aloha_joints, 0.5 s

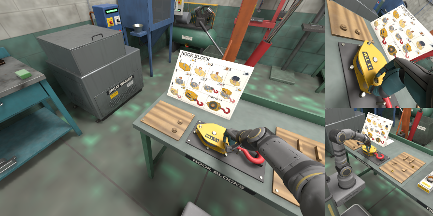R joints 10 -5 24 128 30 24 -41, 426 137 64, -1 0 -100, 86 51 -1, 16, tips 13 19 104, 13 59 106, 5 36 62. Torso joints 483. Base. Camera 9 203 589, 61 38 -69, 53 -85 0
[0.180, -0.079, 0.418, 2.234, 0.528, 0.414, -0.709, 0.20, 0.013, 0.019, 0.104, 0.013, 0.059, 0.106, 0.005, 0.036, 0.062, 0.483, 0.000, 0.000, 0.000]

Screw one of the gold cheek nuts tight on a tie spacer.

[0.158, 0.007, 0.313, 2.159, 0.769, 0.601, -1.273, 0.19, 0.013, 0.019, 0.104, 0.013, 0.058, 0.106, 0.005, 0.036, 0.062, 0.483, 0.000, 0.000, 0.000]
